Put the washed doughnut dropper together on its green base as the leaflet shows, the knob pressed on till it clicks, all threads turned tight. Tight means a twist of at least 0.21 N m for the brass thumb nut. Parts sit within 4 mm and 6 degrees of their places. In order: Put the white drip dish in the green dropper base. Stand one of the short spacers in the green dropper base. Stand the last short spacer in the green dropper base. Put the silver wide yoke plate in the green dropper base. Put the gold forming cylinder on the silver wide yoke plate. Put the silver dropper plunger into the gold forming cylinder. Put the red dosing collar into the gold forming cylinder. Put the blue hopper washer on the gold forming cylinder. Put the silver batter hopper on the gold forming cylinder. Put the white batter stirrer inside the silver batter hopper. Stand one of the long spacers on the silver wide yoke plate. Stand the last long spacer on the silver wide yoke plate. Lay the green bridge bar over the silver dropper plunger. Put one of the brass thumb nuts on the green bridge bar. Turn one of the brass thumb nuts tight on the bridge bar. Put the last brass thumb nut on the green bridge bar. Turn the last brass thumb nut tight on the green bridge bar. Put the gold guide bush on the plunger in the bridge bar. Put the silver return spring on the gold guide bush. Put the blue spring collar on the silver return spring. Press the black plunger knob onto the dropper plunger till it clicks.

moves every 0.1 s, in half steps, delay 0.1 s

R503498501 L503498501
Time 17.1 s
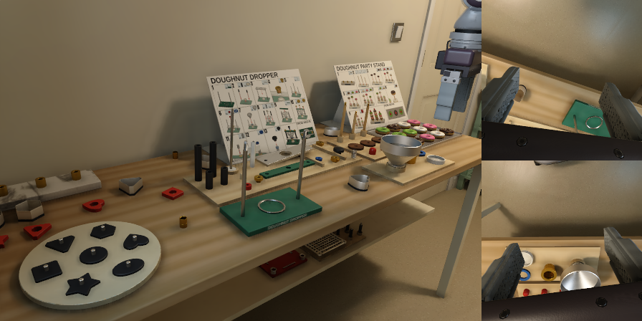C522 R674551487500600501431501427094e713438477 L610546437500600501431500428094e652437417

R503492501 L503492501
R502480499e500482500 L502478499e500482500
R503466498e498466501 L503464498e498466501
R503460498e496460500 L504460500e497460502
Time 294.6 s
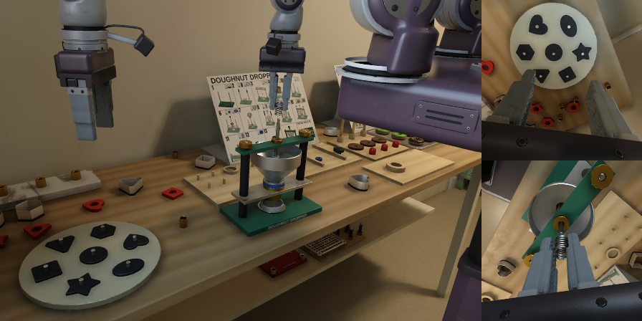C522 R523549454500600501401500514017e567439456 L441548397499600500494500400060e493445393

hold
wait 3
R505500501
R505506501
R503508501
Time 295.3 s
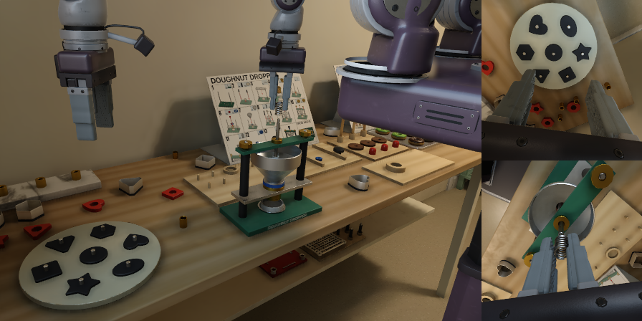C522 R523549454500600501401500514017e567439456 L441548397499600500494500400060e493445393

R503510501
R503510501
R503510501
R503508501
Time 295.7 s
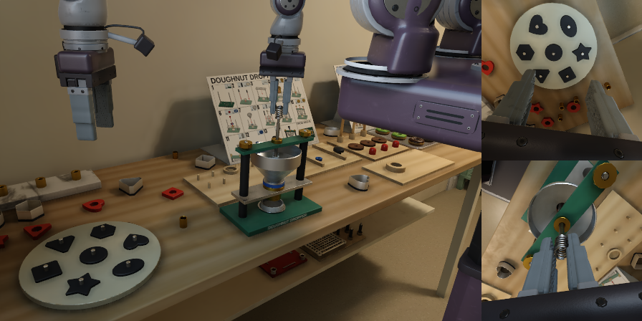C522 R523552454501600500401500514017e566441456 L441548397499600500494500400060e493445393

R504508500
R504510500
R502510499
R502508499
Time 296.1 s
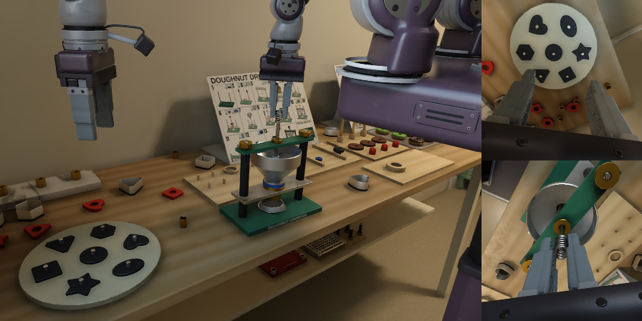C522 R523554454500600500401500514017e565442456 L441548397499600500494500400060e493445393

hold
hold
hold
R504516500
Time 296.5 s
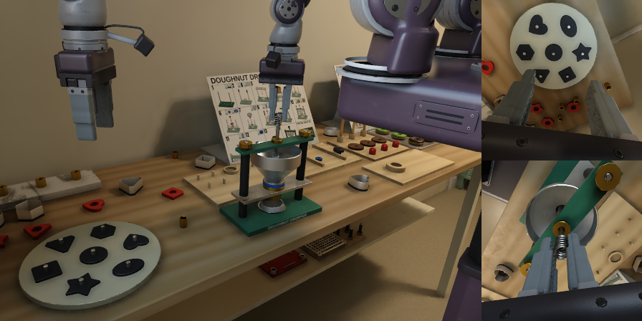C522 R523555454500600500401500514017e564443456 L441548397499600500494500400060e493445393

R504536500
R503538501
R501528502
R503514501
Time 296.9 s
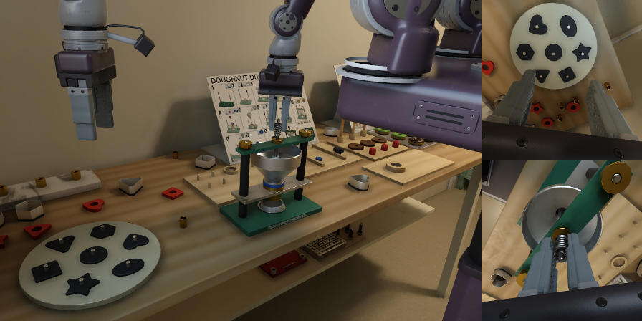C522 R523562454501600500401501514017e561447455 L441548397499600500494500400060e493445393

hold
hold
hold
R503498501500498500513
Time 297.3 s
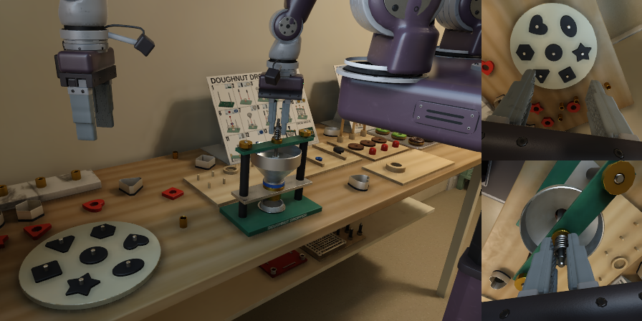C522 R523563454500600500401500514017e560448456 L441548397499600500494500400060e494445393

hold
hold
hold
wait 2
R504476502
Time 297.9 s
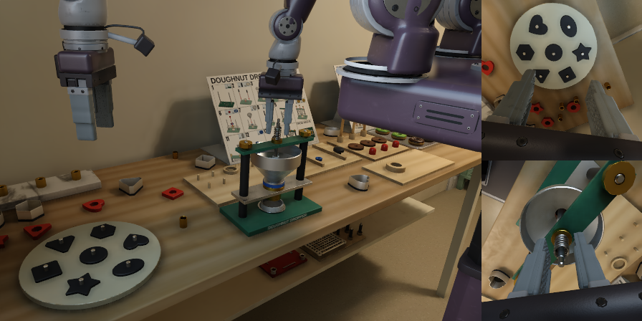C522 R523563454500600500401500513030e560448456 L441548397499600500494500400060e493445393

R505458509500502500500
R511474529500508500500
R517504551500514500503
R523528575500520500500
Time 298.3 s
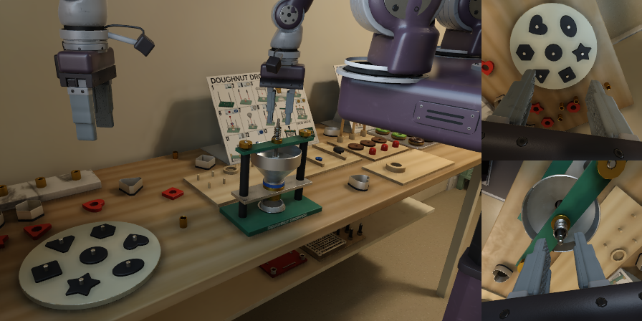C522 R524559459500600500401500517031e563444457 L441548396499600500494500400060e493445393

R527540594500524500500
R531544601502526499500
R533544604503530501504
R537544602503530501500
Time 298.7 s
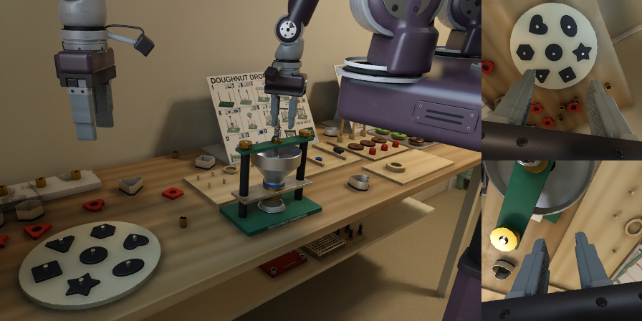C522 R529567479501600499406501535037e561449470 L440548397499600500494500400060e493445393

R543546600503528501500
R549546599503528501500
R553546599503530501505
R560546594503530501500
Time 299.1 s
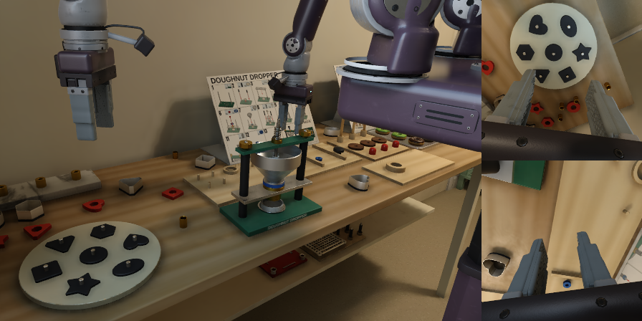C522 R538578501501600499416501555042e563457486 L441548397499600500494500400060e493445393

R564546590503530501500
R571546585503530501500
R576546582503528501504
R576544578502528499500
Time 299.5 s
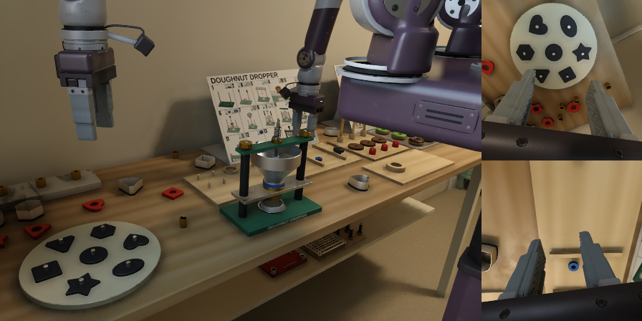C522 R552588521500600499431500572046e569466502 L441548397499600500494500400060e493445393

R571542574502526499500
R563536565503522501500
R553532552503518501500
R535530535502512499500
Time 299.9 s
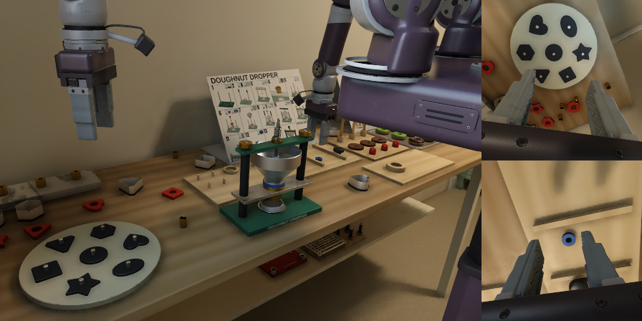C522 R566597536500600499445501584046e579474515 L441548397499600500494500400060e493445393

R520528518502506499500
R509518506
hold
hold
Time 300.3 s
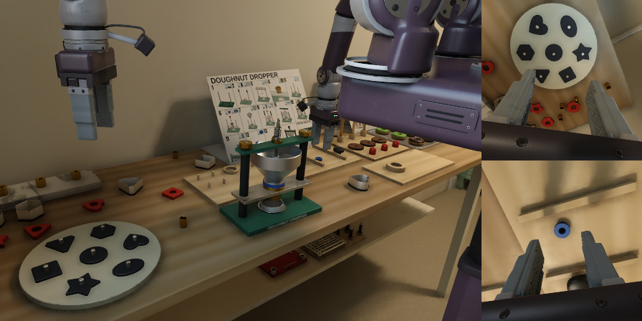C522 R569602540500600499449501586046e582480519 L441548397499600500494500400060e493445393

hold
R503518501500500500494
R501538502500500500491
R500544500
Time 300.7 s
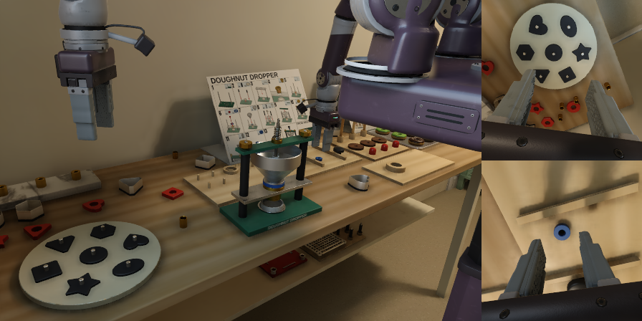C522 R569605540500600499449501586037e582482519 L441548397499600500494500400060e493445393

R502538499
R503528498
R503518498
R502508499
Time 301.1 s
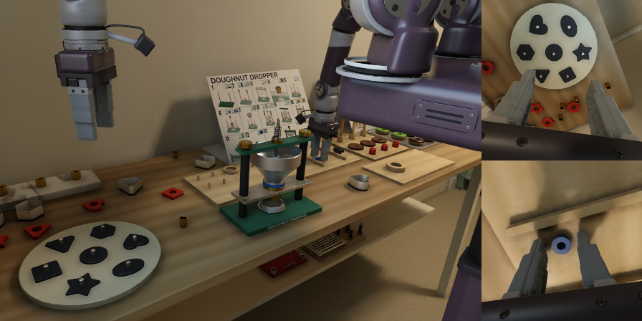C522 R569613540500600499449501586037e581490520 L441548397499600500494500400060e493445393

hold
hold
R502500499500500500481
hold
hold
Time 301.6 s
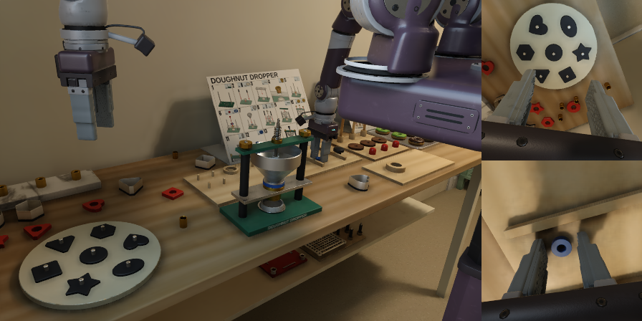C522 R569614540500600500449500586035e581492520 L441548397499600500494500400060e493445393

hold
hold
R502498499500500500495
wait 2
R502476499
R497450495500498500500
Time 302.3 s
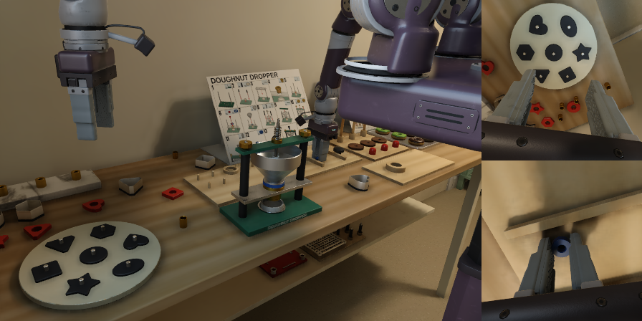C522 R569613540500600499449501586022e581492520 L441548397499600500494500400060e493445393

R479434478500490500500
R461428456500482500500
R444430438500476500500
R434436426497470499500
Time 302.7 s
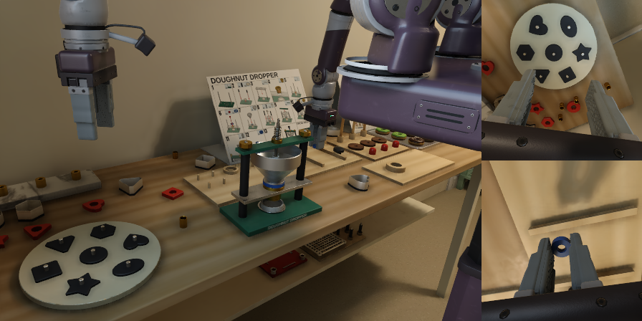C522 R563599533500600501441499581022e578479515 L441547397499600500494500400060e493445393

R428440420497466499500
R428440420498466501500
R433440417498466501500
R437440412498464501500
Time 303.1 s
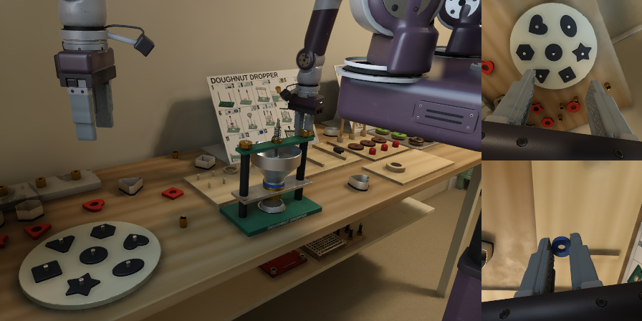C522 R548586516501600501423500564022e568466501 L441548397499600500494500400060e493445393

R442440409497464499500
R447440406497466499500
R455440403498466501500
R460440400498466501500
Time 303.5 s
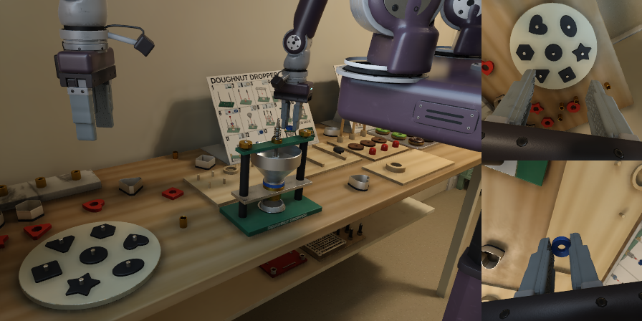C522 R535573496501600502409500541022e563455485 L441548397499600500494500400060e493445393

R466440399497466499500
R470440397497466499500
R475442398497466499500
R477446404497468499500
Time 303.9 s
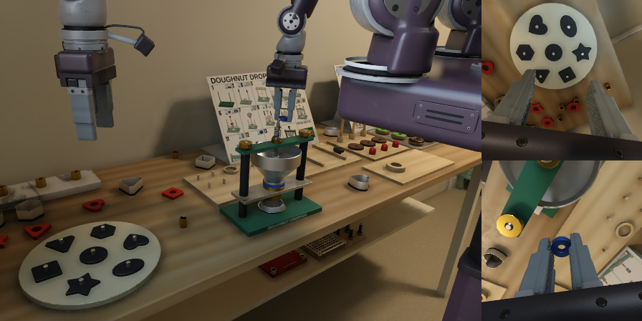C522 R528560474500600502401500517022e564445468 L441548397499600500494500400060e493445393

R482452417497474499500
R484462432497480499500
R490486452497486499500
R494504471497490499500
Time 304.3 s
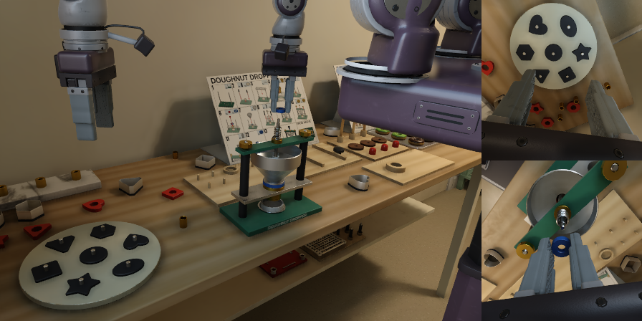C522 R524551457500600502400500499022e566440458 L441548397499600500494500400060e493445393

R499506487
hold
R504500500
hold
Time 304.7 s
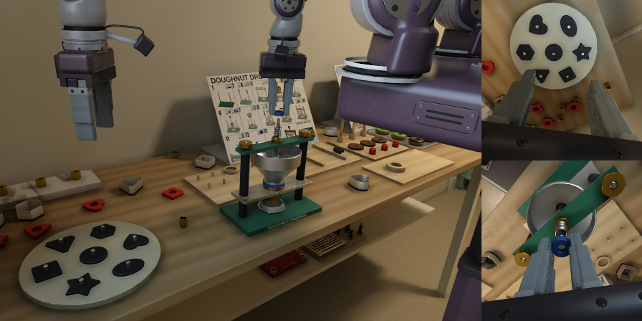C522 R523552455501600501400501496022e565441456 L440548397499600500494500400060e493445393

hold
R503502501
R503506501
R503508501
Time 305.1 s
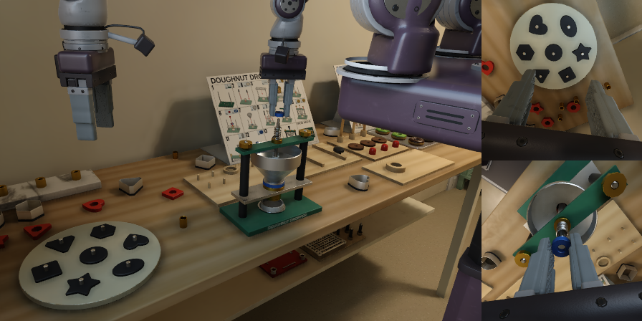C522 R523553455501600501400501496022e565441456 L441548397499600500494500400060e493445393

R503510501
R504510500
R504508500
R503508501
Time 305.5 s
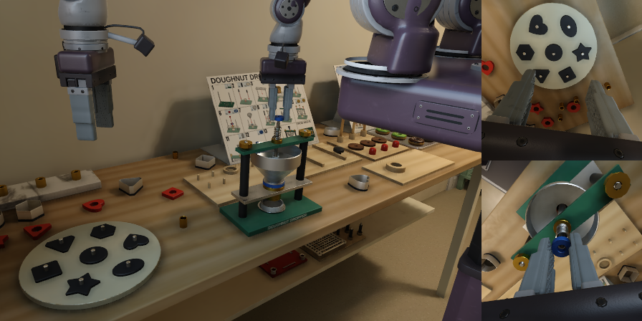C522 R523555455501600501400501496022e564443456 L441548397499600500494500400060e493445393

R503508501
R503508501
R503508501
R503510501
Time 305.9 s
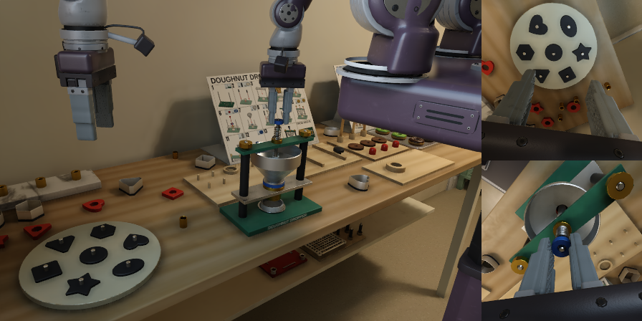C522 R523558455501600501400501496022e563444456 L441548397499600500494500400060e493445393

R503508498
R503504498
R503500501
hold
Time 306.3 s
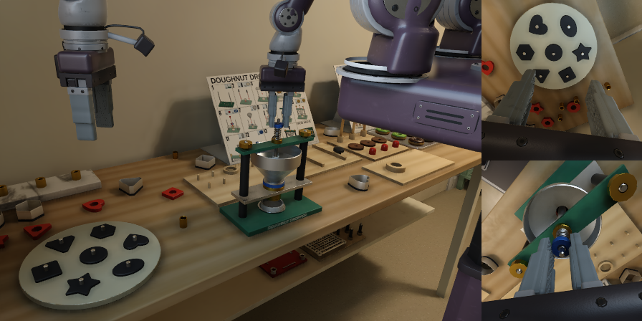C522 R523559455501600501400501496022e562445456 L441548397499600500494500400060e493445393

hold
R503498501501500502514
hold
hold
hold
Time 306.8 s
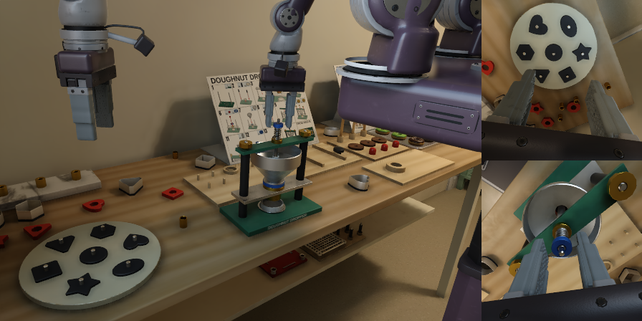C522 R523559455500600501400500496036e562445456 L441548397499600500494500400060e493445393

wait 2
R509480506500502500500
R517462520498504501503
R533464543500510500500
R550478566500516500500
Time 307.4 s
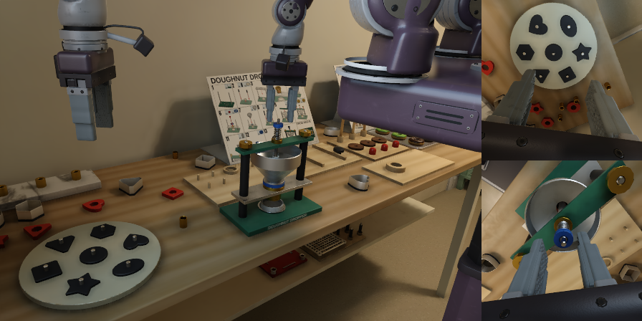C522 R525555457500600500400500497039e565442457 L440548397499600500494500400060e493445393

R561484585500522500500
R568486596500528500505
R573496601501530497500
R573508601501532497504
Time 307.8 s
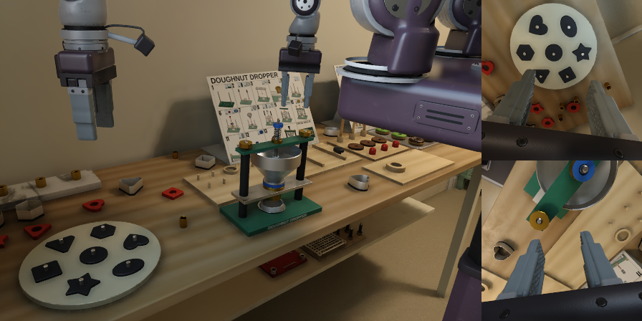C522 R536551474499600500401499513044e573436467 L441548397499600500494500400060e493445393

R569524598502532499500
R567540595503532498500
R566552593503532498500
R565556591502532499505
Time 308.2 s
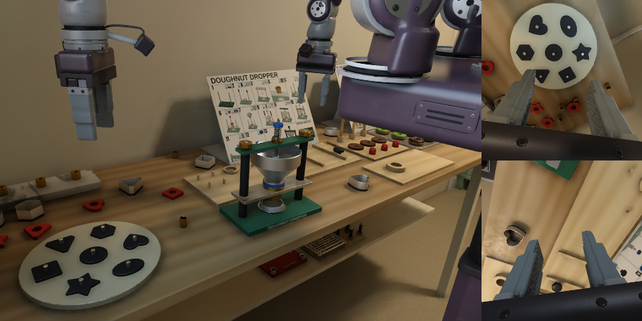C522 R551556495500600499407500536048e578438481 L441548397499600500494500400060e493445393

R564558590502530499500
R566558589504530500503
R566558589504530500500
R564558590502528499503
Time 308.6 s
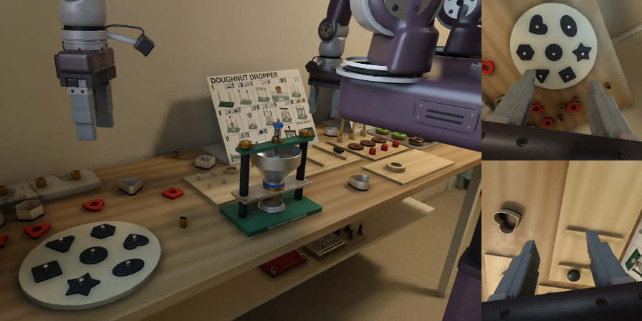C522 R564569515500600499418500557056e581448498 L441548397499600500494500400060e493445393

R565560591502524499500
R564558590503522498503
R563556588504522500500
R560556583503520501500
